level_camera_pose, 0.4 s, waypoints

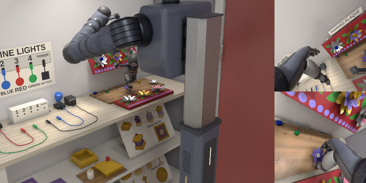R -69 636 1806, -1 100 1, -23 -1 97, 30, tips 15 15 124, 15 77 125, 6 44 71, -10 40 63, -21 40 57. L -231 369 1681, 0 100 0, 69 0 -73, 96, tips 15 12 123, 21 -106 124, 4 -106 125, -13 -107 122, -28 -104 102. Base. Camera 683, -1 35 94, 100 2 0
R483659701499600501477499597030t500500500i500500500m500500500r500500500l500500500 L442592670500600500569500427096t500500500i500500500m500500500r500500500l500500500 B500500500

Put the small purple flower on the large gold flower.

R489650696499600501463499593016t500502500i500497500
